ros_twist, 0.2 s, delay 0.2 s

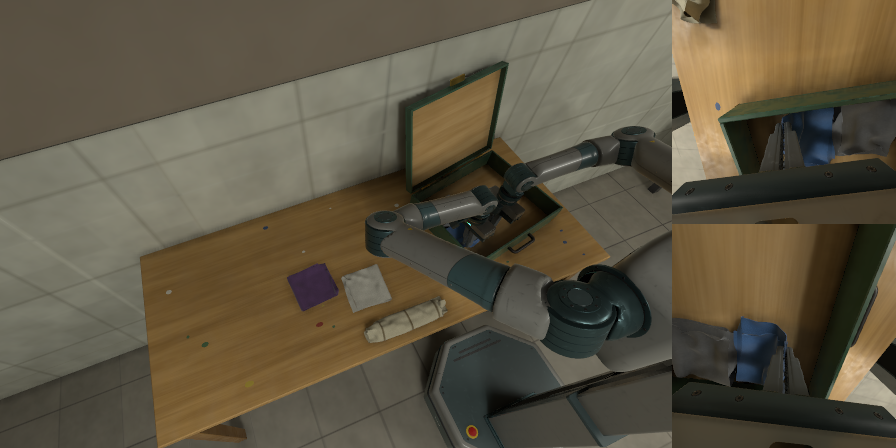R 476 -19 59, -7 16 -98, -98 -19 4, 4. L 459 65 59, -3 -11 -99, 98 18 -5, 4. Base. Camera 32 684 1168, 52 -16 -84, -36 -93 -4

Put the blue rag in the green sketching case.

right_twist: {linear: {x: -0.036, y: -0.007, z: -0.038}, angular: {x: -0.06, y: 0.08, z: -0.02}}
right_gripper: {position: 0.004}
left_twist: {linear: {x: -0.034, y: -0.006, z: -0.034}, angular: {x: -0.02, y: 0.11, z: 0.01}}
left_gripper: {position: 0.004}
cmd_vel: {linear: {x: 0.000, y: 0.000}, angular: {z: 0.00}}
